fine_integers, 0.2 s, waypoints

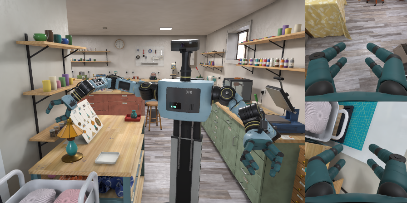R 469 -605 1150, 58 -55 -60, 46 -40 80, 51, tips 19 -34 131, 19 33 131, -19 33 131, -19 -33 131. L 597 349 1110, 80 14 -58, 17 -98 0, 41, tips 18 29 131, 19 -29 131, -19 -29 131, -19 29 131. Base. Camera 1234 208 1441, -92 -32 -21, -33 94 1
46868,-60488,114965,20594,9185,4306,5051,1853,-3353,13080,1857,3318,13075,-1857,3275,13096,-1857,-3266,13083,59705,34857,111031,-27111,-2355,-14015,4113,1828,2856,13100,1857,-2877,13108,-1857,-2882,13130,-1857,2870,13116,0,0,0

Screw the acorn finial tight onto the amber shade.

47133,-60491,114808,20167,9241,4495,5056,1853,-3394,13076,1857,3368,13065,-1857,3230,13091,-1857,-3251,13091,59711,34832,111032,-27111,-2354,-14017,4116,1828,2865,13098,1857,-2893,13104,-1857,-2904,13129,-1857,2892,13115,-3,6,2
